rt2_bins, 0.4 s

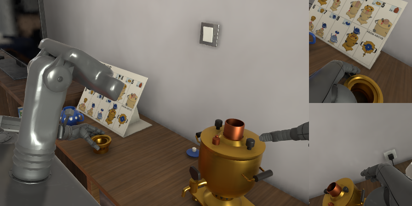R 496 -262 405, 24 84 -48, 95 -31 -7, 96, tips 15 -12 123, 21 106 124, 4 106 125, -13 107 122, -28 104 102. L 493 468 49, 62 -53 -58, -65 -76 0, 96, tips 15 12 123, 21 -106 124, 4 -106 126, -13 -107 121, -28 -104 102. Camera -2 -432 652, 61 69 -39, 76 -65 4

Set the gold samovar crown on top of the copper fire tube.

0 128 128 128 128 128 128 0 128 128 128 128 128 128 128 128 128 128 128 128 128 128 128 129 127 126 126 126 130 68 128 117 129 128 136 130 128 142 128 128 143 128 128 137 132
